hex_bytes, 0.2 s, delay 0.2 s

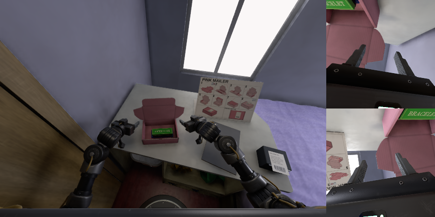R 146 609 446, -30 57 76, -92 2 -38, 72. L -190 609 428, 22 56 80, -96 0 27, 72. Base. Head 0 49. Camera 779, 0 75 66, 100 0 0

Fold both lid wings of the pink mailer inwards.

7C37F685C7AE7F17C75827C280785E852800838575800800800800800
